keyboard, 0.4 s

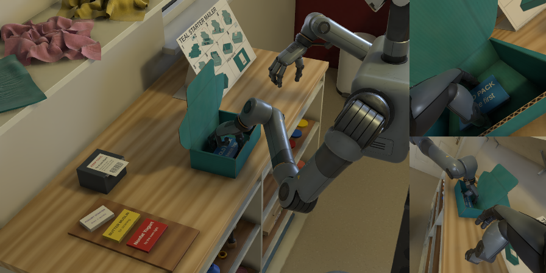R 244 1089 1775, -8 100 -3, -89 -8 -45, 63, tips 17 7 124, 27 86 125, 6 87 124, -16 87 121. L 21 1229 1575, -2 100 0, 91 2 -41, 79, tips 17 0 125, 28 -95 125, 6 -96 125, -13 -42 57. Base. Camera 1248, -3 60 80, 100 5 0

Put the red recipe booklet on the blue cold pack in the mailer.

L> a3 r74 s7 z2 index 0 -2 0 middle 0 -3 0 ring 0 0 4
